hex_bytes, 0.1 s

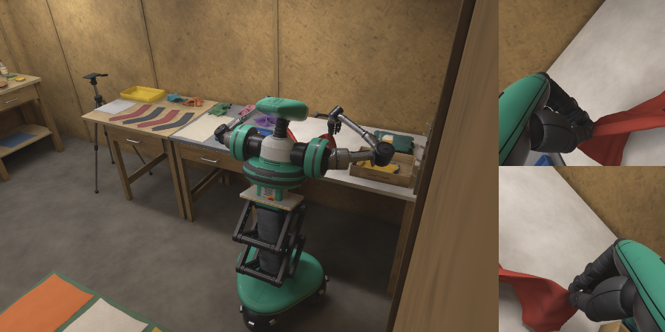R 418 983 1898, 1 99 12, 19 -12 97, 0, tips 16 40 125, 22 51 126, 4 48 125, -12 47 122, -28 49 110. L 174 988 2038, 10 99 7, -77 12 -62, 0, tips 13 -41 125, 20 -48 125, 4 -53 127, -12 -47 121, -28 -49 109. Base. Camera 1164, -3 53 85, 100 5 0

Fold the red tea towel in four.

7BE7F57EE7FD813872FEA8008008008008008008008008008008008008008008007C382D7DD81380A748FFF800800800800800800800800800800800800800800800800800800
